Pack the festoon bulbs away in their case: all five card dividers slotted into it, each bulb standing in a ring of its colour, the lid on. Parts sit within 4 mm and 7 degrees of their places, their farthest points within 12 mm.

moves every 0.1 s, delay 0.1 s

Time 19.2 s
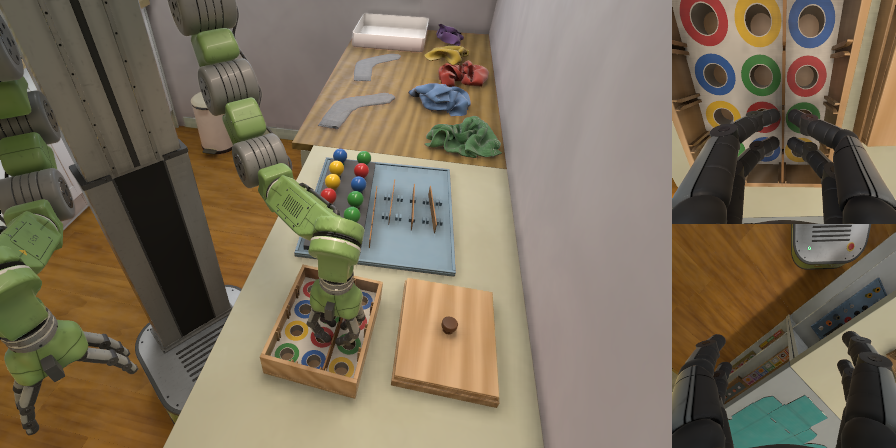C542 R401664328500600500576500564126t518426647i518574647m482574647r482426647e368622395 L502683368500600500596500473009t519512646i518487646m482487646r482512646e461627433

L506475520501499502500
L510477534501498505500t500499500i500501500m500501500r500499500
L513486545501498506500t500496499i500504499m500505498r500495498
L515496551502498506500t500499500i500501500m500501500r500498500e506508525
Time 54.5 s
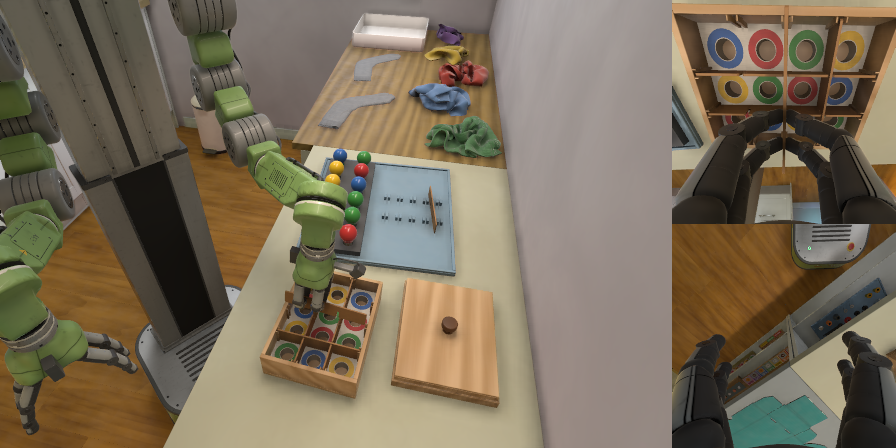C542 R401664328500600500576500565126t518426647i518574647m482574647r482426647e368623395 L490675378492600502472500404000t518506645i518494645m482495645r482507645e455621443

L502506501
L504504500
L502503500499500498500
L500504501499500497500
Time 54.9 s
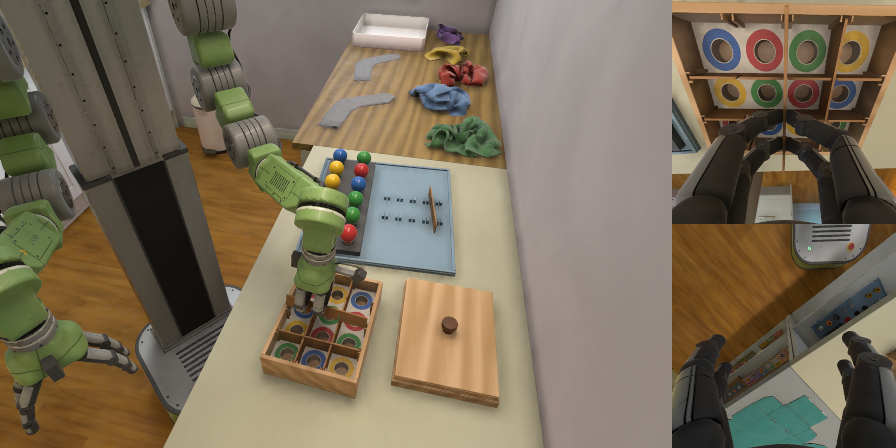C542 R401664328500600500576500565126t518426647i518574647m482574647r482426647e368623395 L491677378492600502472500404000t518506645i518494645m482495645r482507645e456622442

L498505502499500497500
L498506502499500497500
L497510502499500497500
L497512502
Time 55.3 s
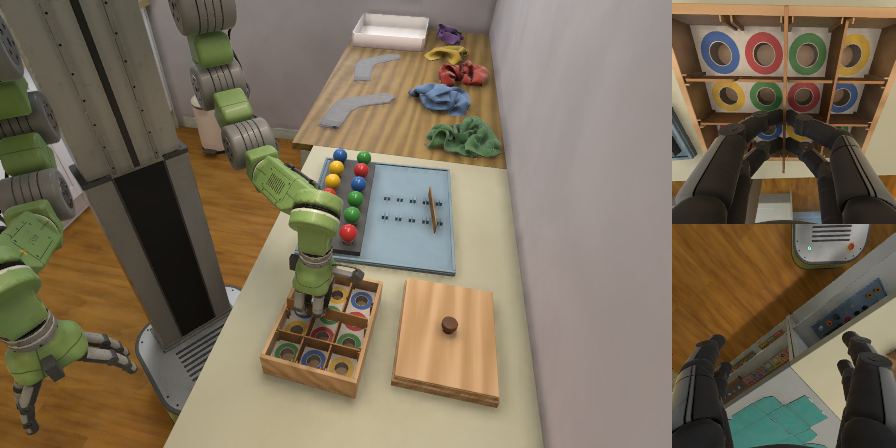C542 R401664328500600500576500565126t518426647i518574647m482574647r482426647e368623395 L491679378496600501472500404000t518506645i518494645m482495645r482507645e454624444

L498513502
L498514501
L498514502500500500500
L498513503
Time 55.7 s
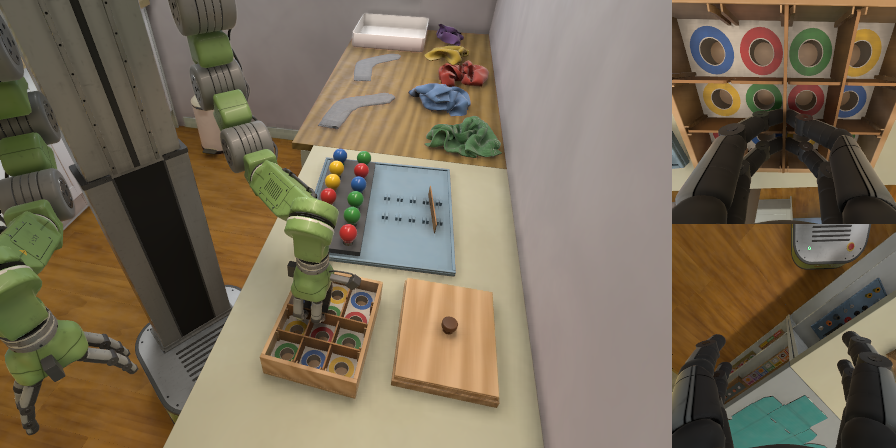C542 R401664328500600501576500565126t518426647i518574647m482574647r482426647e368623395 L490685378498600500472500404000t518506645i518494645m482495645r482507645e453627445

L498511503
L498514504
hold
hold
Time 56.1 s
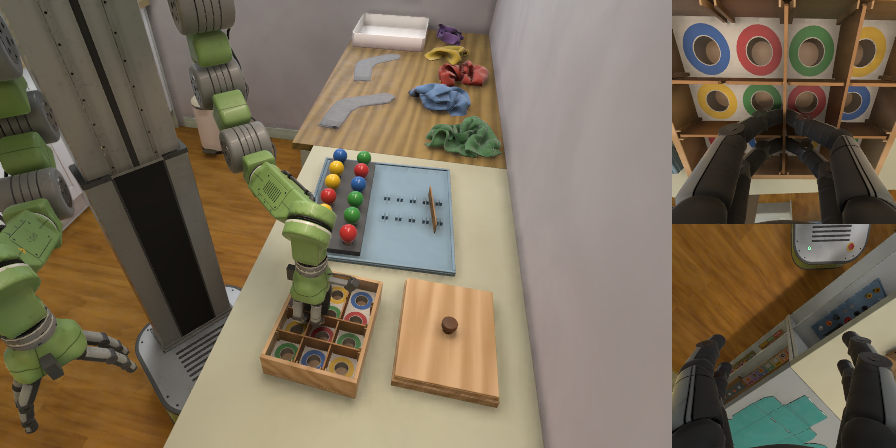C542 R400664328500600500576500565126t518426647i518574647m482574647r482426647e368623394 L490686378499600499472499404000t518506644i518494645m482495645r482506645e453627445

L498509503501500501500
L498505503501500500500t500477486i500534476m500534476r500467477
L498503502t500492496i500513494m500513494r500487494
L499502502t500501500i500500501m500500501r500500501
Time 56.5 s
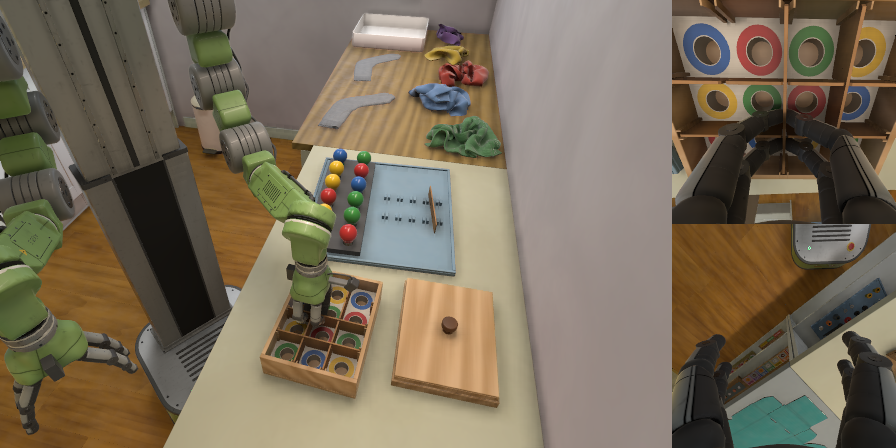C542 R400664328500600500576500565126t518426647i518574647m482574647r482426647e368623394 L490686378500600499472499404000t518506644i518494645m482495645r482507645e452628446

Lt500501500i500499500m500499500r500501500
Lt500501500i500499500m500499500r500501500
L499502502t500501499i500498499m500498499r500501499
Lt500502499r500501499
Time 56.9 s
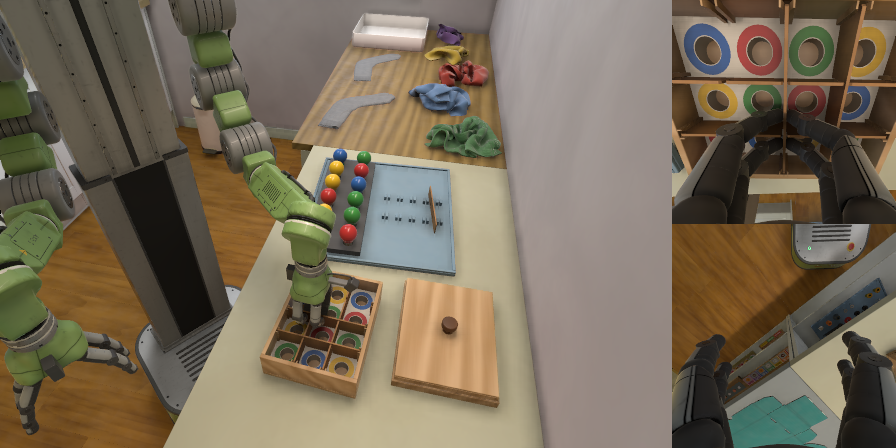C542 R400664328500600500576500564126t518426647i518574647m482574647r482426647e368623395 L490686378500600500472500404001t518509645i518492646m482493646r482509646e452627446

L499500502m500498500
L499495502t500501500i500499500m500499500r500501500
L499489501t500499500
L501482503
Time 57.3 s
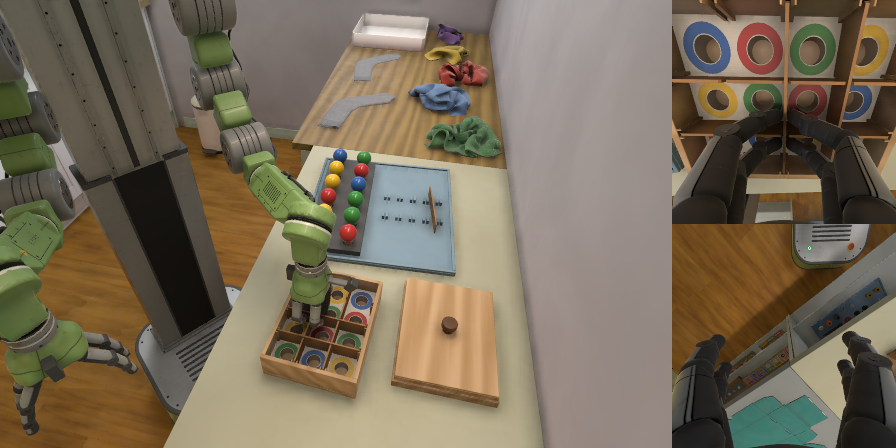C542 R401664328500600501576500564126t518426647i518574647m482574647r482426647e368623395 L490686379499600500472500404004t518510644i518491645m482491645r482510645e452627446

L504476505500499500500t500500501i500497501m500497501
L509476510500495500500t500502502m500496501r500502501
L514479517500491500500t500503502i500497501r500503501
L520487524500486500500t500503501r500503501
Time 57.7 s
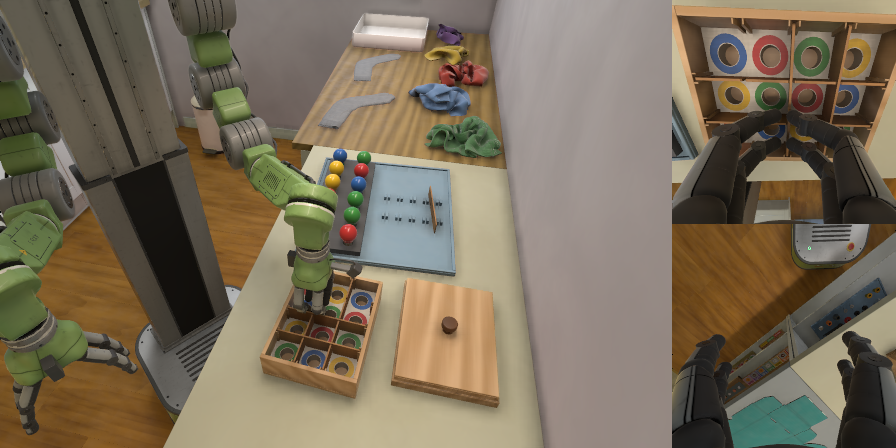C542 R400664328500600501576500565126t518426647i518574647m482574647r482426647e368623395 L492677381500600500475500403006t518510645i518489646m482489646r482511645e453625447

L525493528501483500500i500498501r500502501
L528497531501482500500m500499500
L528499532501481500500i500499500
L528500532500481500500
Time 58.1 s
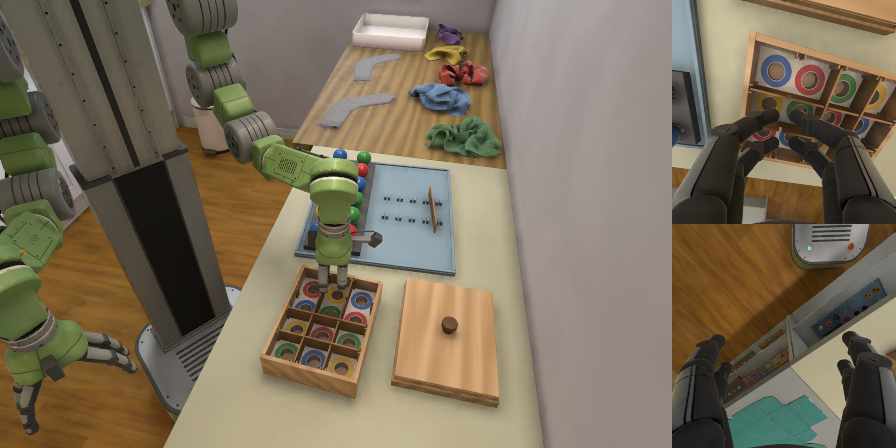C542 R401664328500600501576500565126t518426647i518574647m482574647r482426647e368623395 L502673392499600500499500400011t518513646i518487647m482487646r482514646e455625452

L528500532500482500500
L528501532501482500500e508498510
L528500532501482499500
L528500532500482499500
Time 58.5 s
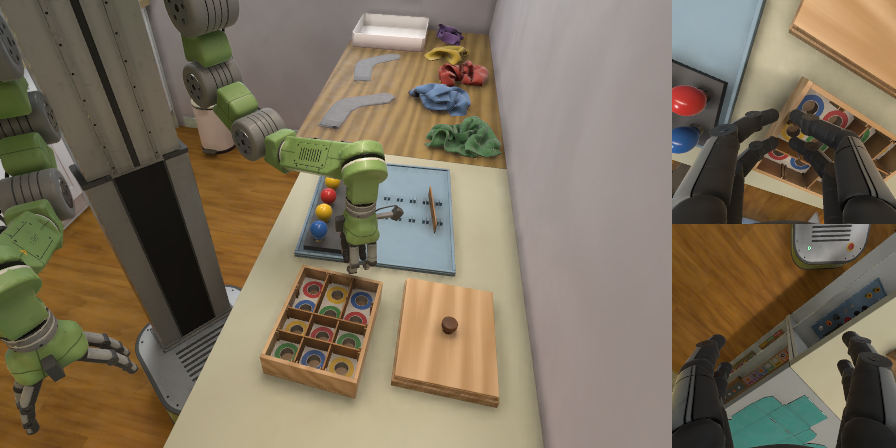C542 R401664328500600501576499565126t518426647i518574647m482574647r482426647e368622395 L514674406499600500527500404011t518513646i518486646m482486646r482514647e458625457

L527500532500482500500
L527500532501482500500
L528500532501481499500
L528499532501481499500
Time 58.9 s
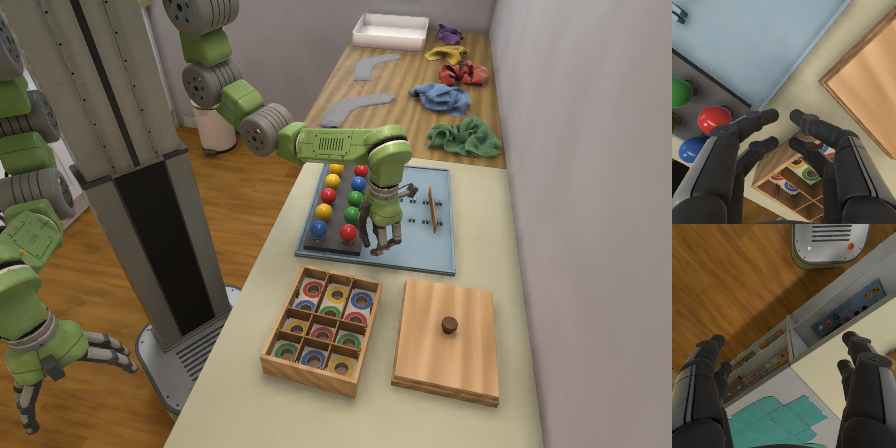C542 R401664328500600500576500565126t518426647i518574647m482574647r482426647e368622395 L527674420499600500552500415011t518513646i518486646m482486646r482514647e463625461

L528499532500482500500
L528499531500482500500
L527500532501482499500
L527500532501482499500
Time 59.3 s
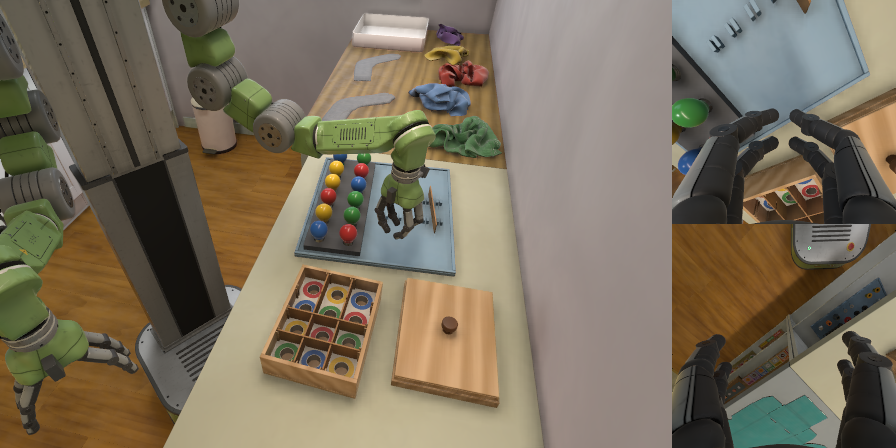C542 R401664328500600500576500565126t518426647i518574647m482574647r482426647e368622395 L539674434499600500574501433011t518513646i518486646m482486646r482514647e470624464

L528499532500482499500
L528499532500482499500
L527499532501482500500
L528500532501482500500
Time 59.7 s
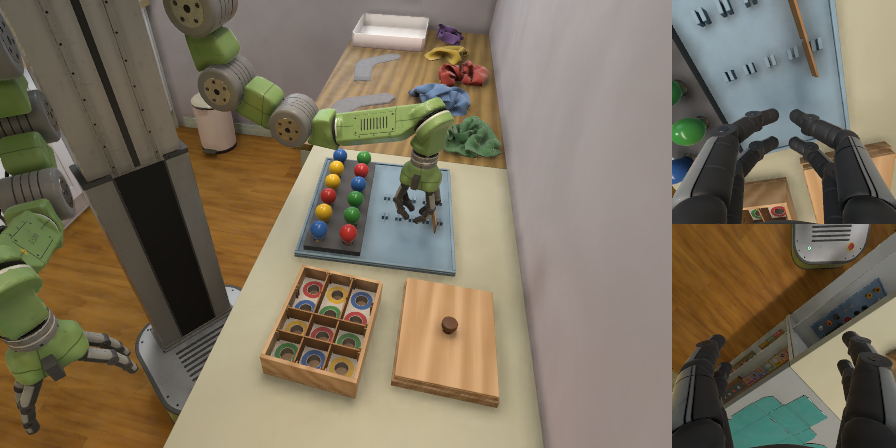C542 R401664328500600500576500565126t518426647i518574647m482574647r482426647e368622395 L552674448499600500590500455011t518513646i518486646m482486646r482514647e478622468

L529501532500483499500
L526504530500483499500
L522507526500483499500
L514509518500488499500
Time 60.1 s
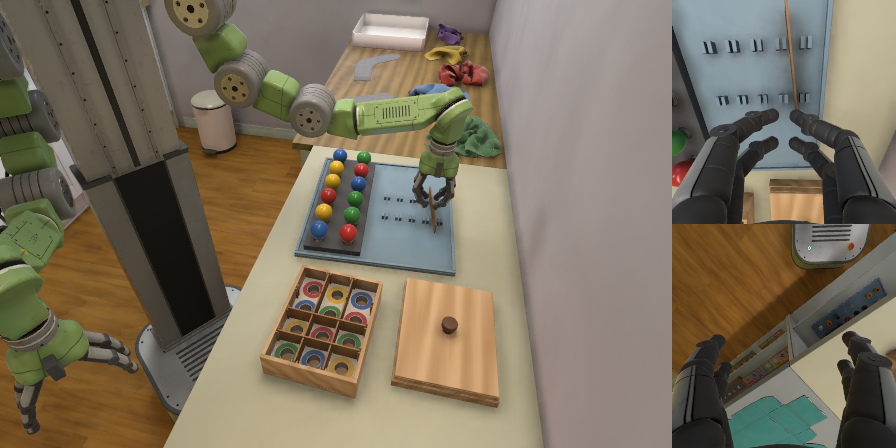C542 R401664328500600500576500565126t518426647i518574647m482574647r482426647e368622395 L564675461499600500598501481011t518513646i518486646m482486646r482514647e488618472

L507510510501494499500
L502506503
hold
L498499500
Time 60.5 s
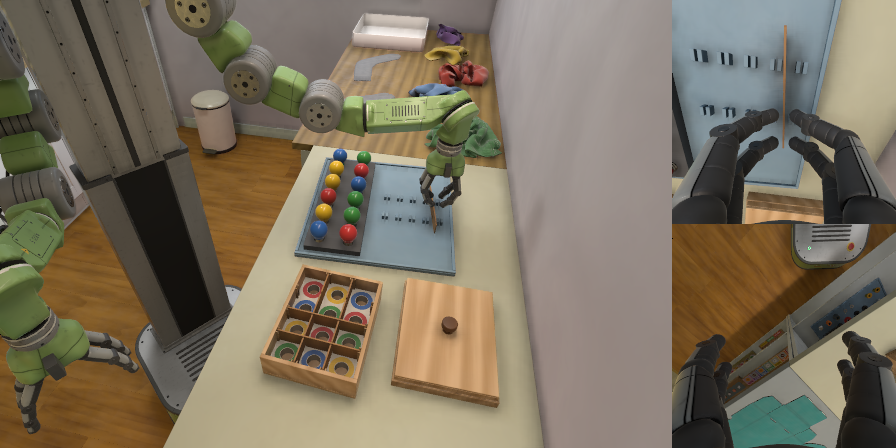C542 R401664328500600500576500565126t518426647i518574647m482574647r482426647e368622395 L569680467499600500600501493011t518513646i518486646m482486646r482514647e492617474

hold
hold
hold
L498499499
hold
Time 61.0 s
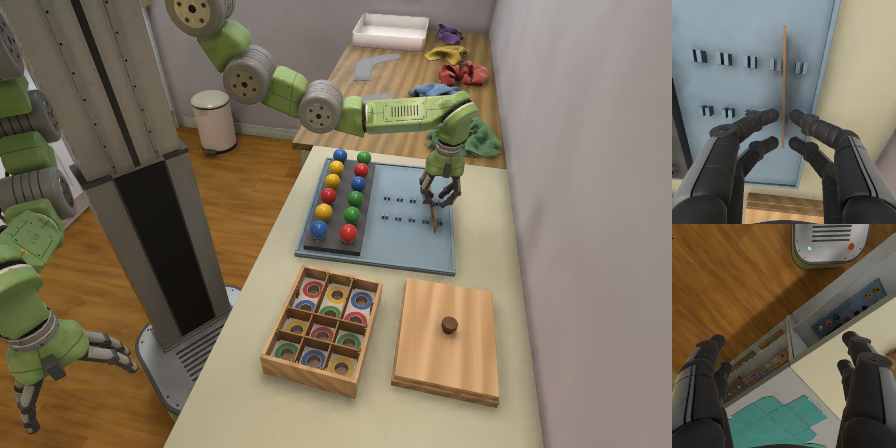C542 R401664328500600500576500565126t518426647i518574647m482574647r482426647e368622395 L569680467499600500600501492011t518513646i518486646m482486646r482514647e492617474

hold
L498498500
hold
hold
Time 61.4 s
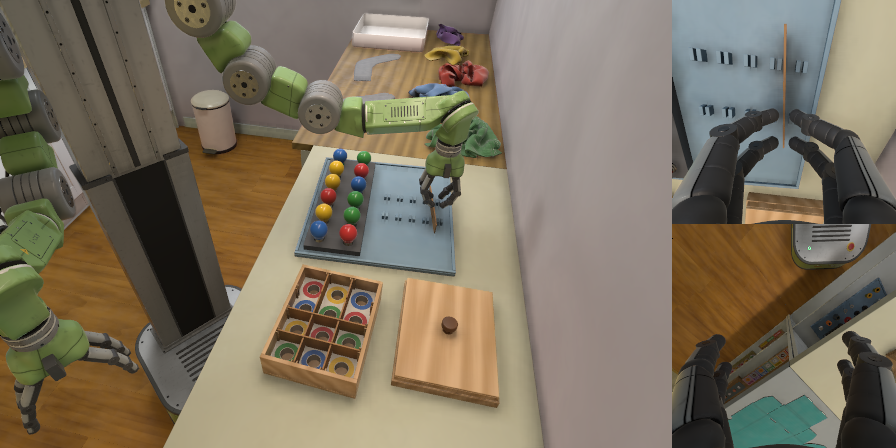C542 R401664328500600500576500565126t518426647i518574647m482574647r482426647e368622395 L568679466499600500600501492011t518513646i518486646m482486646r482514647e492617474

L498504500
L498510500
L498513500
L499514500
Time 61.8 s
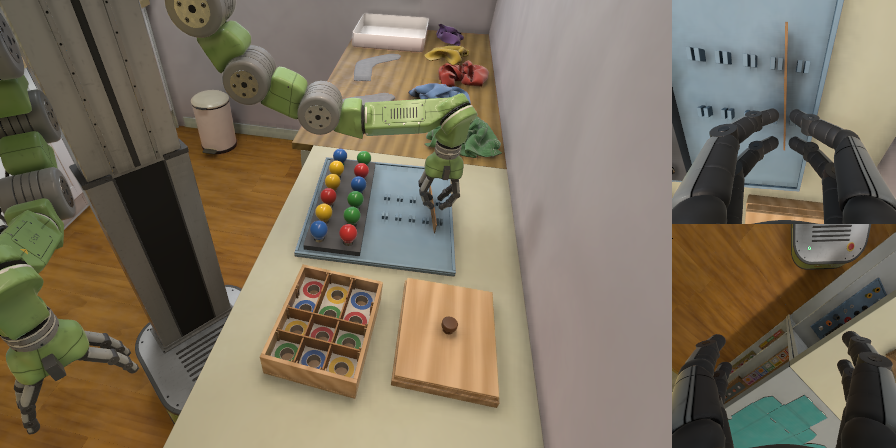C542 R401664328500600500576500565126t518426647i518574647m482574647r482426647e368622395 L568682466499600501600501492011t518513646i518486646m482486646r482514647e492618474

L499514500
L499512500
L498510501
L498508501t500498500i500502500m500502500r500497500
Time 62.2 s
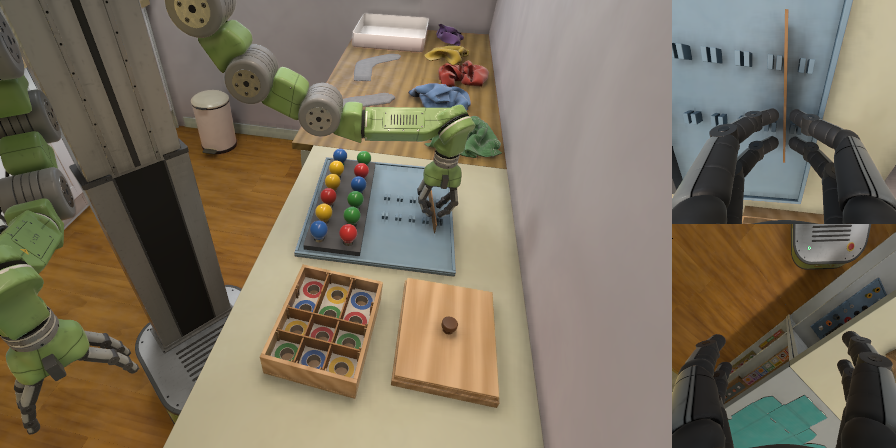C542 R401664328500600500576500565126t518426647i518574647m482574647r482426647e368622395 L568688466499600501600501492011t518513646i518486646m482486646r482514647e492619474

L499504501t500496500i500505500m500504500r500495500
L499500501m500504500
Lt500496500i500505500m500505500r500495500
L498499501t500496500i500505500m500505500r500495500
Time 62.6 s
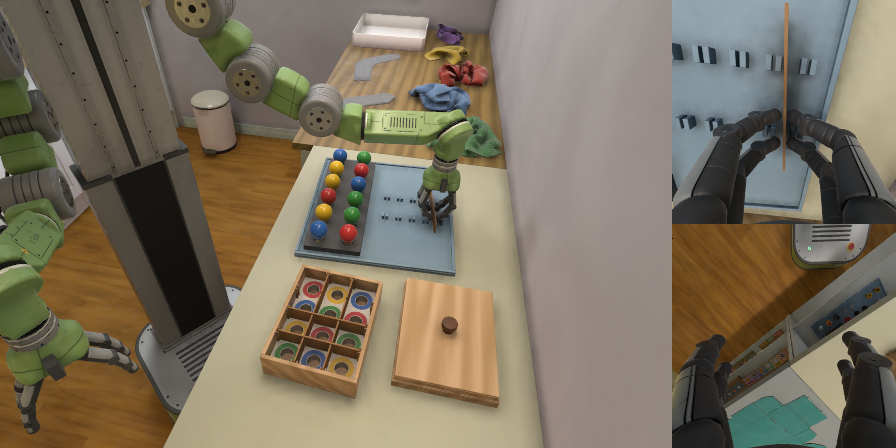C542 R401664328500600500576500565126t518426647i518574647m482574647r482426647e368622395 L568691467499600500600501492005t518510646i518490647m482489646r482510647e492619474

Lt500496500i500505500m500505500r500495500
Lt500495498i500508496m500508496r500492496
L499499500t500483490i500526484m500526484r500474484
L499496500t500472481i500540469m500540470r500460469
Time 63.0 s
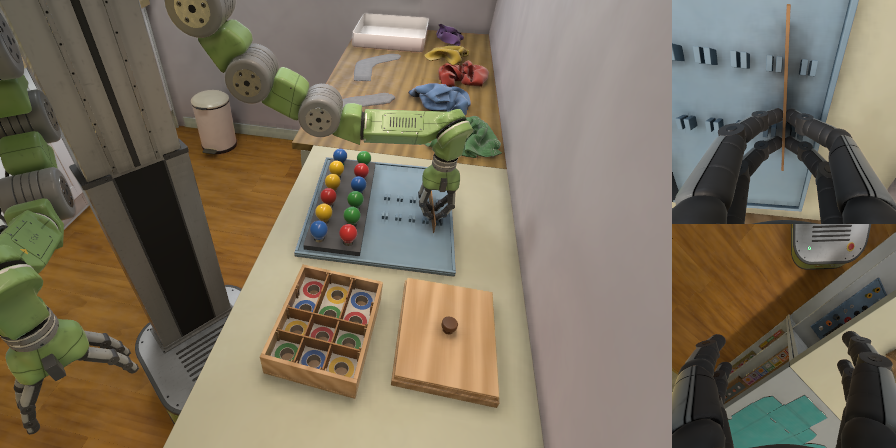C542 R401664328500600500576500565126t518426647i518574647m482574647r482426647e368622395 L568691467499600500600501492000t518508646i518493647m482492647r482507647e492620474

L499491500t500469478i500543464m500543465r500457464
L498486500t500470479i500542465m500542466r500458465
L499480500r500458466
L499475500
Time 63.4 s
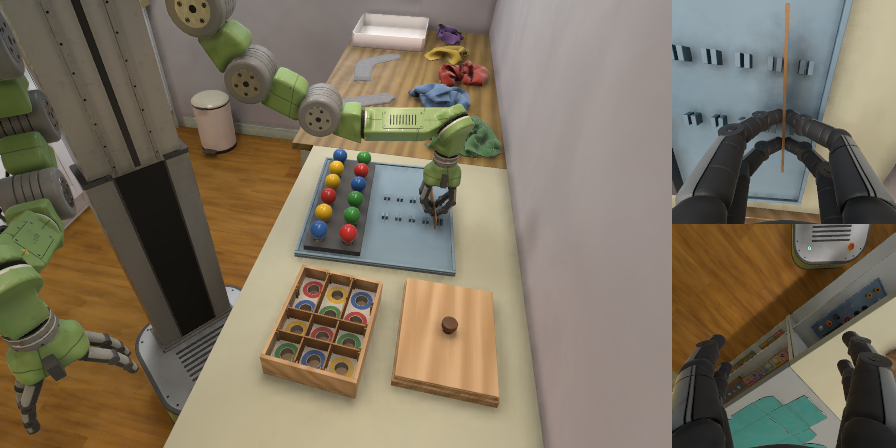C542 R401664328500600500576500565126t518426647i518574647m482574647r482426647e368622395 L568686467500600500600501492000t518506645i518494646m482494645r482506645e492619474

L498471500
L495468497
L491468493499501500500
L486475487499508501500
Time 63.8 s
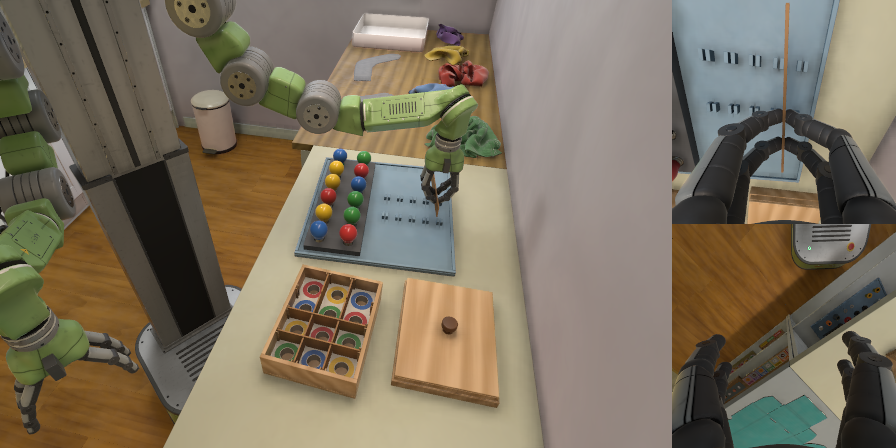C542 R401664328500600500576500565126t518426647i518574647m482574647r482426647e368622395 L567674466500600500600500492000t518506645i518494646m482494645r482506645e491617474

L480485481500515501500
L475493477500518501500
L472497474499519501500
L471499473499519502500
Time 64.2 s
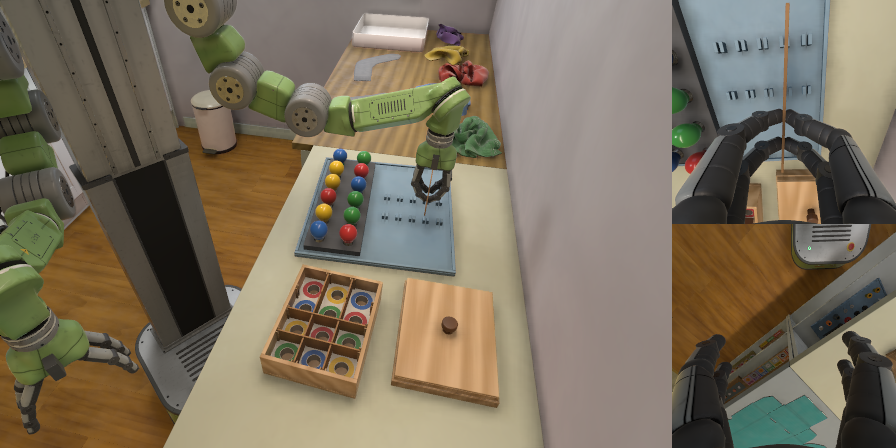C542 R401664328500600500576500565126t518426647i518574647m482574647r482426647e368622395 L559668457499600500596501471000t518506645i518494646m482494645r482506645e485618471

L471500473499519502500
L472500473499519501500
L472500473499519501500
L471500473499519501500
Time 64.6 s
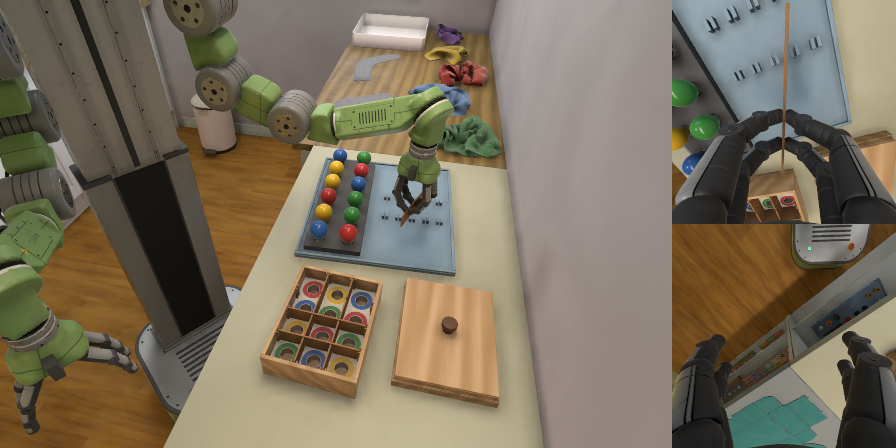C542 R401664328500600500576500565126t518426647i518574647m482574647r482426647e368622395 L547669445498600499583501445000t518506645i518494646m482494645r482506645e476620468

L471500473499519501500
L471500473499519501500
L472500473499518501500
L472500473499518501500
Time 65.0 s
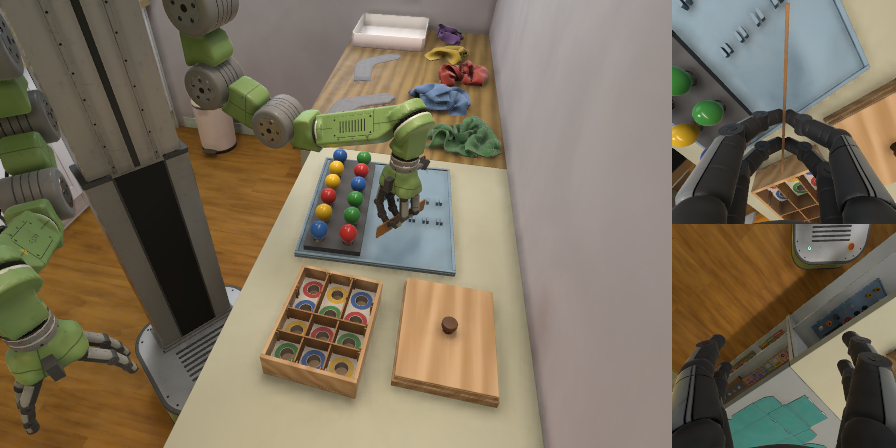C542 R401664328500600500576500565126t518426647i518574647m482574647r482426647e368622395 L534669433496600499564501423000t518506645i518494646m482494645r482506645e468622465

L472500473499519501500
L471500474499519501500
L472499474499518501500
L471500473499519502500
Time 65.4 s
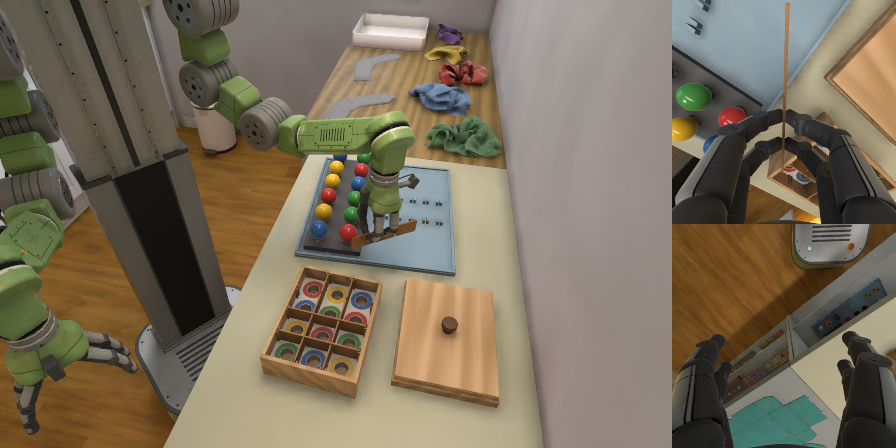C542 R401664328500600500576500565126t518426647i518574647m482574647r482426647e368622395 L522669421495600499540501408000t518506645i518494646m482494645r482506645e462622462

L472500473499519502500
L472500474499518501500
L472499474499518501500
L471500473499518501500
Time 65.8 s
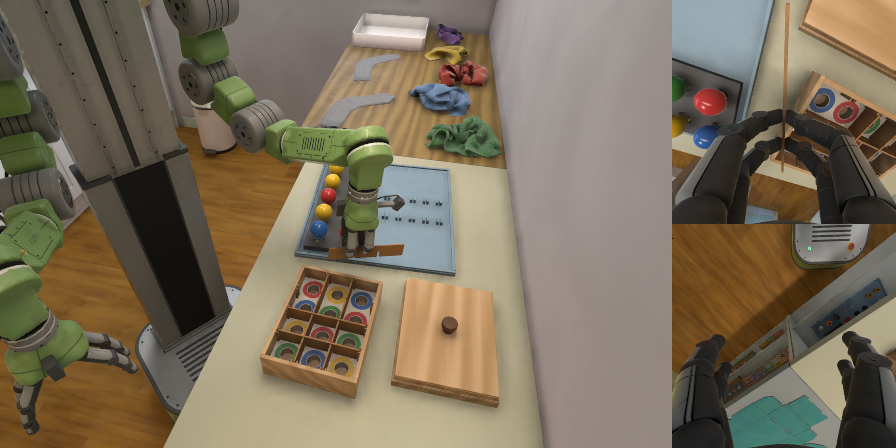C542 R401664328500600500576500565126t518426647i518574647m482574647r482426647e368622395 L510669408494600500513501401000t518506645i518494646m482494645r482506645e458622459

L470501472499517501500
L471502473499517501500
L474504475500517501500
L481507482500514501500
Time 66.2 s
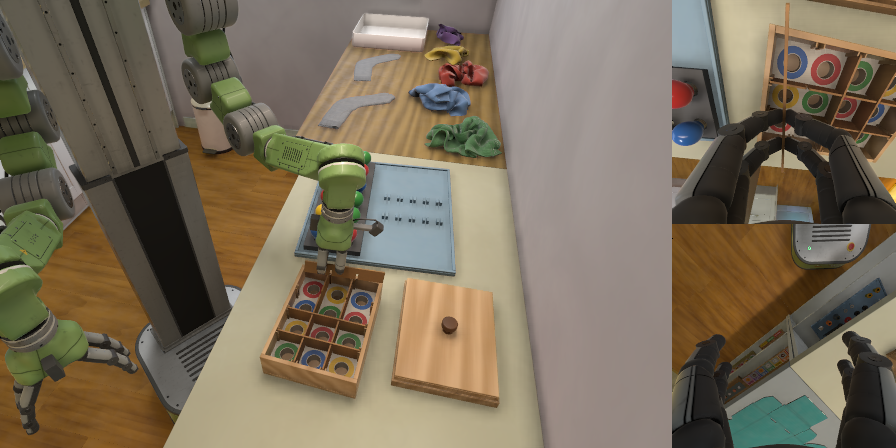C542 R401664328500600500576500565126t518426647i518574647m482574647r482426647e368622395 L498670396493600502486501401000t518506645i518494646m482494645r482506645e454621455

L489509490499510501500
L495505497499505501500
hold
hold
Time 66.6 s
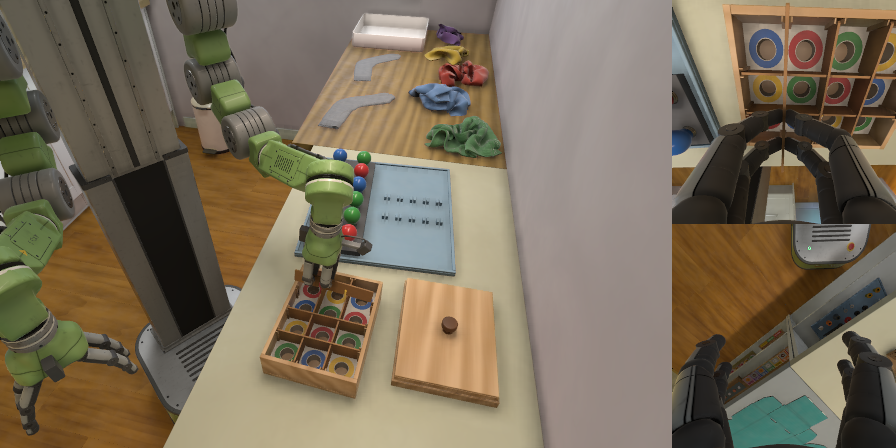C542 R401664328500600501576500565126t518426647i518574647m482574647r482426647e368622395 L494673392492600503473500404000t518506645i518494646m482494645r482506645e453622452

L500500501
hold
hold
L499502501
L500505500
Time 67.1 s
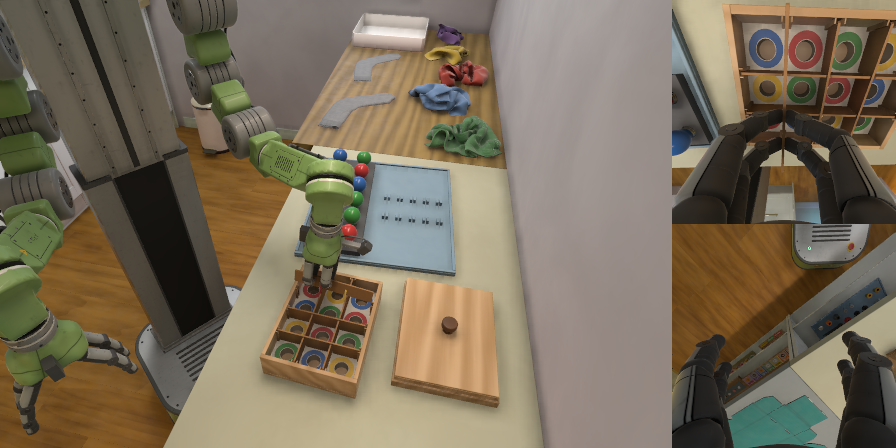C542 R401664328500600501576500565126t518426647i518574647m482574647r482426647e368622395 L494673392492600502474500404000t518506645i518494646m482494645r482506645e454622452

L500507500
L500507501
L502505501
L504504500
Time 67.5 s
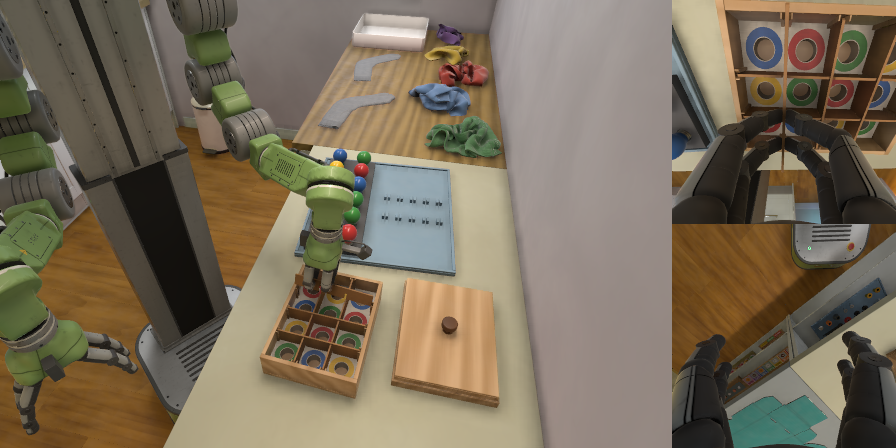C542 R401664328500600500576500565126t518426647i518574647m482574647r482426647e368622395 L494676392491600503474500404000t518506645i518494646m482494645r482506645e454623452

L502503500499500498500
L499504501499500497500
L498506501499500497500
L498507501499500497500
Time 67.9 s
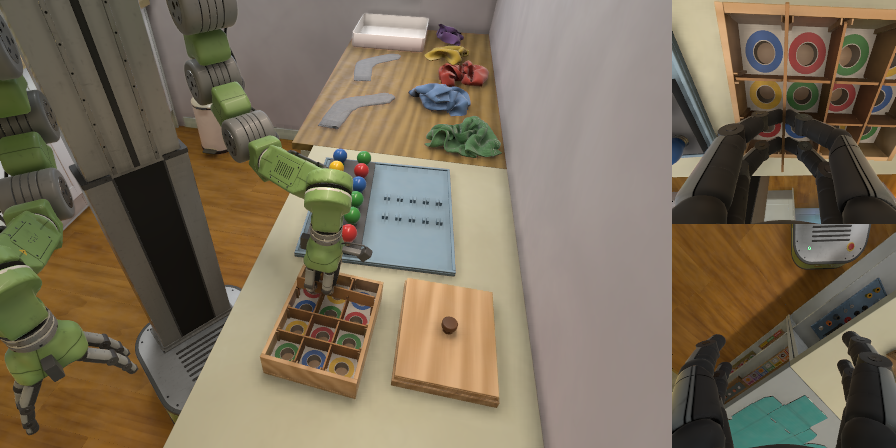C542 R401664328500600500576500565126t518426647i518574647m482574647r482426647e368622395 L495678391494600502474500404000t518506645i518494645m482494645r482506645e453624452

L498509502499500497500
L497512502
L497513501
L498513501
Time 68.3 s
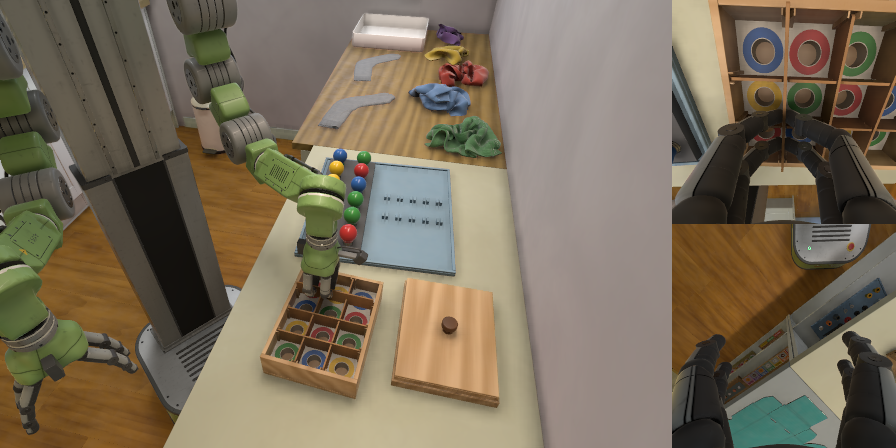C542 R401664328500600500576500565126t518426647i518574647m482574647r482426647e368622395 L494683392498600501474500403000t518506645i518494645m482494645r482505645e451627454

L498513502
L498513502
L498512502
L498514503
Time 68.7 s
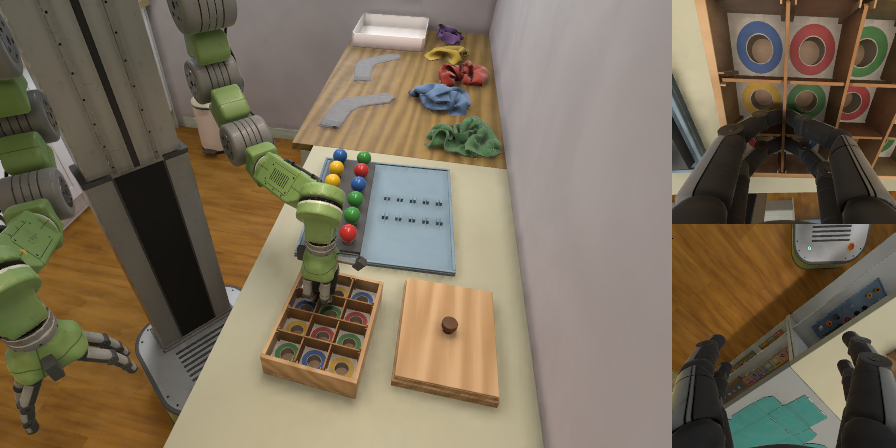C542 R400664328500600500576500565126t518426647i518574647m482574647r482426647e368622395 L494686392499600500474500403000t518505645i518494645m482493645r482505645e451628455

L498514503501500501500
hold
hold
hold
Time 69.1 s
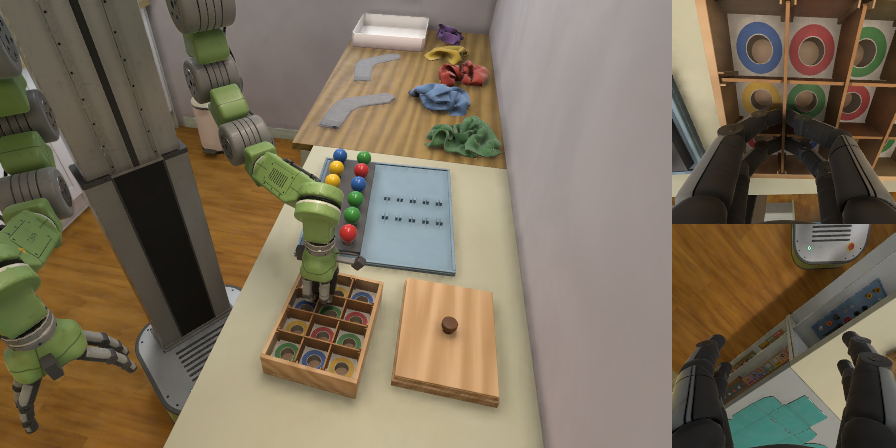C542 R400664328500600500576500565126t518426647i518574647m482574647r482426647e368622394 L494686392500600500474499404000t518505645i518494645m482493645r482505645e450629455

L499510502501500501500
L499505502501501500500t500478486i500534477m500534477r500466477
L500503501t500492496i500513494m500513494r500487494
L500502501t500501500i500501500m500500501r500499500
Lt500501500i500499500m500499500r500501500
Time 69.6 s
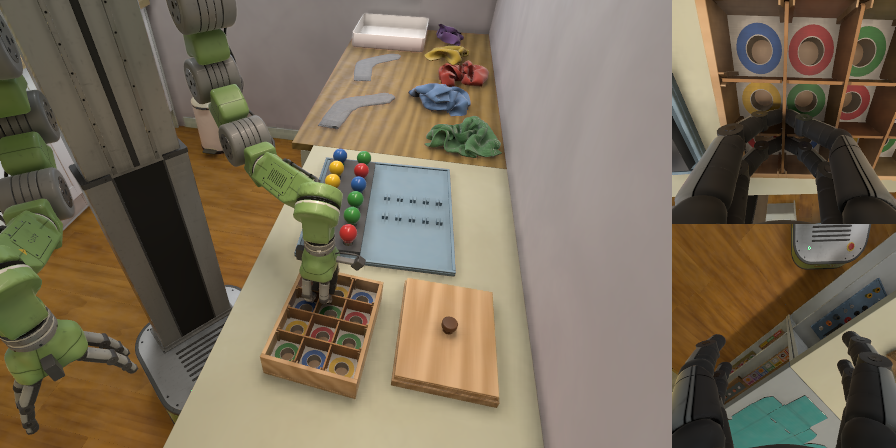C542 R400664328500600500576500565126t518426647i518574647m482574647r482426647e368622394 L494686391500600500473500404000t518506645i518493645m482493645r482506645e450629455

Lt500502500m500499500r500501500
Lt500502499i500499499m500499499r500501499
Lt500503500i500498500m500498500r500502500
L500500501i500498500r500502500
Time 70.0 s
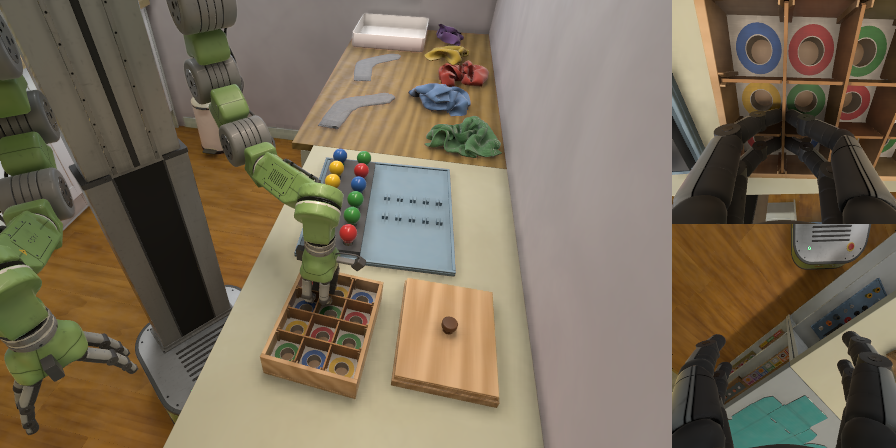C542 R400664328500600500576500564126t518426647i518574647m482574647r482426647e368622394 L494686391500600500473500404002t518508645i518491645m482491646r482508646e450629455

L500494501t500500501m500498500r500502500
L499487501i500499500r500502500
L499479501t500502501i500498501m500498501r500503501
L500473501t500503501i500498501m500498501r500503501
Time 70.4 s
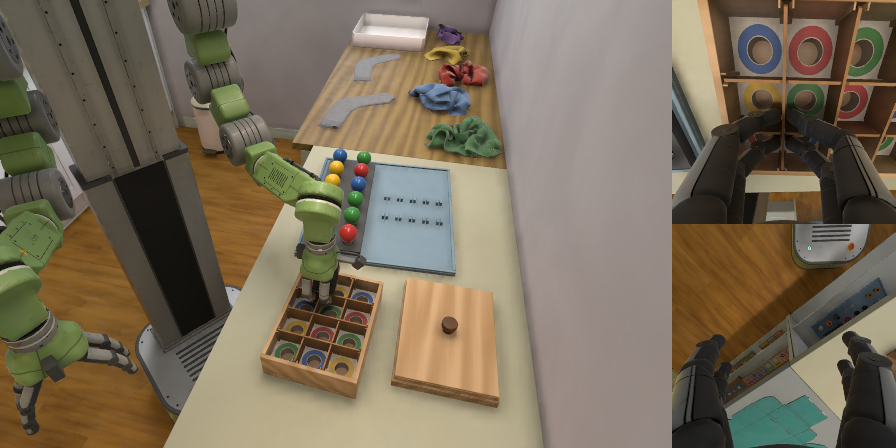C542 R401664328500600501576500564126t518426647i518574647m482574647r482426647e368622395 L494684391499600501473500404005t518510645i518489645m482489646r482510645e450628455

L500472501t500504501i500498501m500498501r500503501
L500475501
L500481501i500499500
L500488501i500499500m500499500r500501500
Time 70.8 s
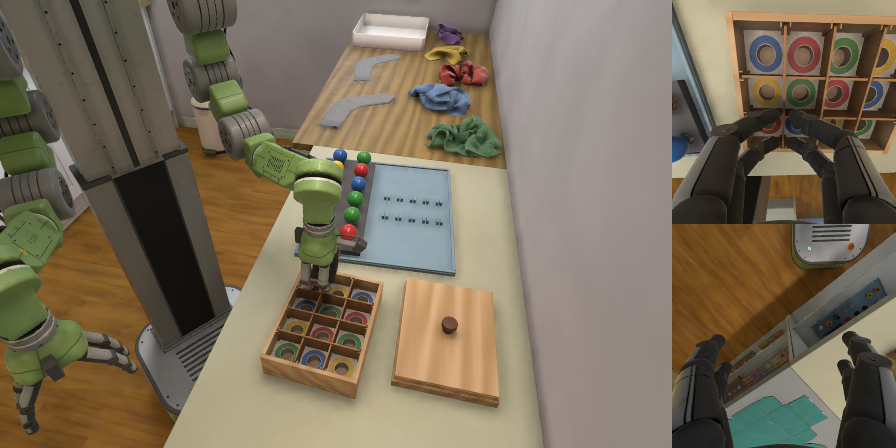C542 R401664328500600500576500565126t518426647i518574647m482574647r482426647e368622395 L494673392500600500473500404010t518513646i518487646m482487647r482513646e451624454

L500494501
hold
L499499501
hold
hold
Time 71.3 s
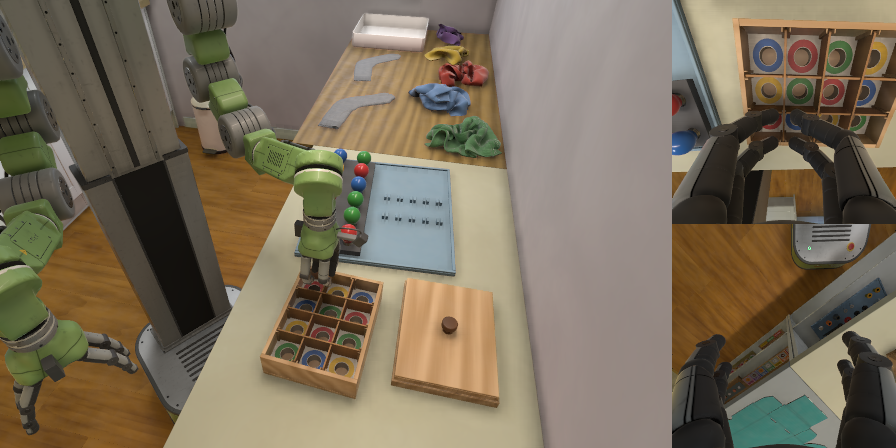C542 R401664328500600500576500565126t518426647i518574647m482574647r482426647e368622395 L494670392499600501473500404011t518514646i518486646m482486647r482514646e451622454

hold
L500500501
L501500501
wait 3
B500498503
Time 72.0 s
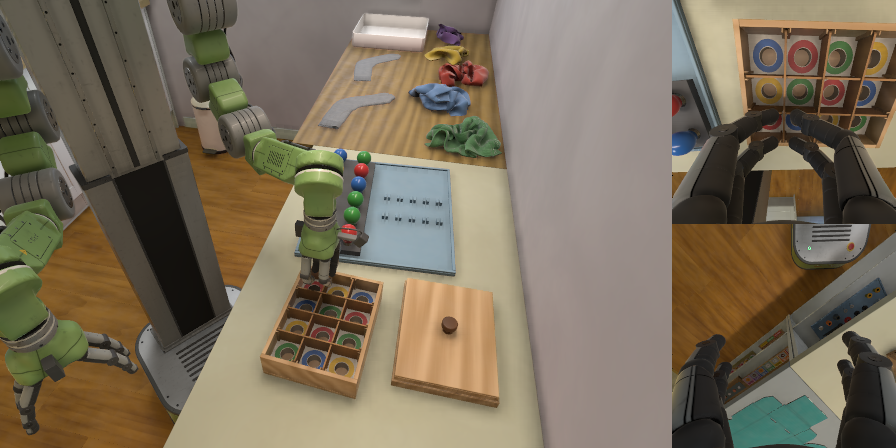C542 R401664328500600500576500565126t518426647i518574647m482574647r482426647e368622395 L494670392499600501473500404011t518514646i518486646m482486647r482514646e451622454

B502493512
B504485525
B506477538
B508470549
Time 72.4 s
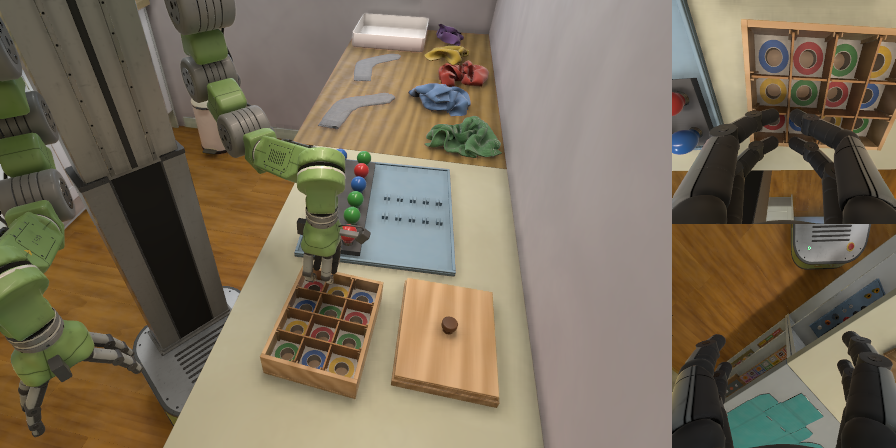C542 R404664327500600500574500567126t518426647i518574647m482574647r482426647e369622392 L495670394499600500476500403011t518514646i518486646m482486647r482514646e450622453

B511464558
B512459566
L499500500 B513456572
B514455574
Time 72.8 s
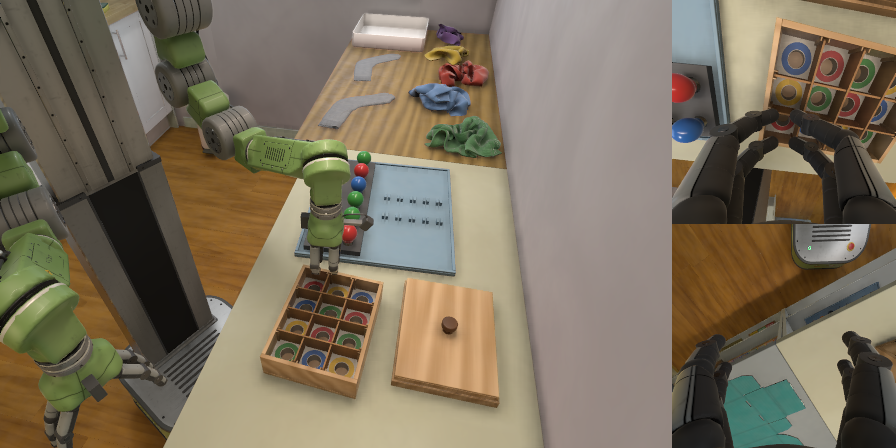C542 R418664318500600500561500579126t518426647i518574647m482574647r482426647e373622377 L497670400499600500493500400011t518514646i518486646m482486647r482514646e442622452

B514455575
B513457573
B513459570
B512462563
